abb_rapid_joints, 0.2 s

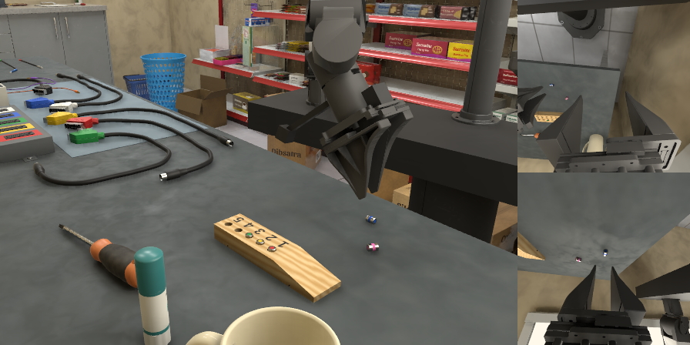R joints 38 27 105 21 62 -43, 374 15 50, 3 61 -79, -100 4 -1, 26. L joints 12 3 102 71 89 15, 315 232 172, 7 -4 -100, -5 100 -4, 75. Camera 900 324 317, -66 -65 -38, -70 72 0
T_ROB_R: MoveAbsJ [38.4,26.7,105.0,21.3,62.5,-42.8], vmax, fine, tool0;
T_ROB_R: g_MoveTo 26.3;
T_ROB_L: MoveAbsJ [11.8,3.3,101.7,70.7,88.7,14.8], vmax, fine, tool0;
T_ROB_L: g_MoveTo 75.0;

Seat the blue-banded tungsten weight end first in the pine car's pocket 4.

T_ROB_R: MoveAbsJ [37.8,26.7,108.8,15.3,60.2,-42.1], vmax, fine, tool0;
